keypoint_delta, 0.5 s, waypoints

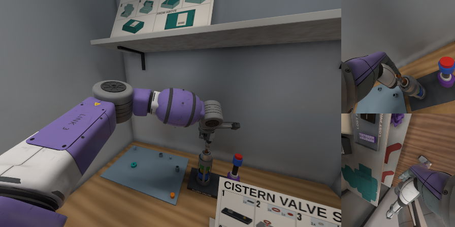R 122 691 -107, -75 13 65, 22 97 6, 96, tips 15 -12 123, 21 106 124, 4 106 125, -13 107 122. L 167 323 446, 0 100 0, -21 0 -98, 0, tips 16 -38 123, 17 -57 125, 7 -45 63, -10 -43 56. Base. Head 35 20. Camera 1368, 0 34 94, 100 0 0

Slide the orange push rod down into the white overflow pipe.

R500500500t500500500i500500500m500500500r500500500 L500500500500500500500500500t500502500i500498500m500500500r500500500
